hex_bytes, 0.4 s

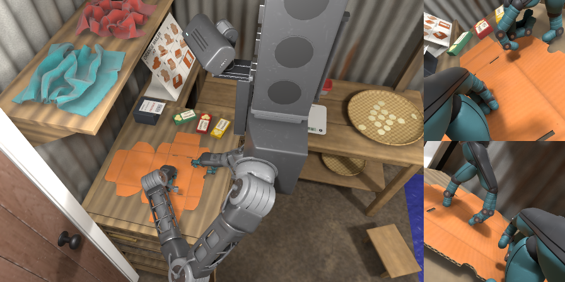R -67 1185 727, -42 90 10, -88 -43 18, 30, tips 15 16 107, 16 78 108, 6 44 74, -10 40 66. L -195 1189 664, -1 100 1, -21 1 -98, 52, tips 15 -14 124, 20 -79 126, 4 -81 125, -12 -81 121. Base. Camera 1216, -1 80 60, 100 2 0

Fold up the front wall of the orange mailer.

80F8297CB6FB83B7BCBB480080080080080080080080080080080080080080080080080080077880D80D7F5800800800800800800800800800800800800
